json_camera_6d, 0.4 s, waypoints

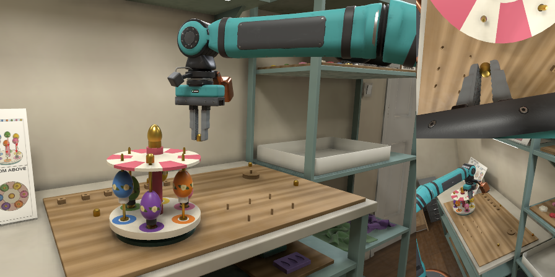R -21 -8 748, -1 99 16, -91 -7 41, 15. Base. Camera 318, 1 -99 -16
{"arm": {"position": [-0.021, -0.008, 0.748], "rotation": [-0.412, 0.143, -0.900, -0.911, -0.073, 0.405], "gripper": 0.015}, "base": [0.000, 0.000, 0.000]}

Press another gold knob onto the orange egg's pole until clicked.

{"arm": {"position": [-0.049, 0.004, 0.639], "rotation": [-0.390, 0.133, -0.911, -0.921, -0.069, 0.384], "gripper": 0.000}, "base": [0.000, 0.000, 0.000]}
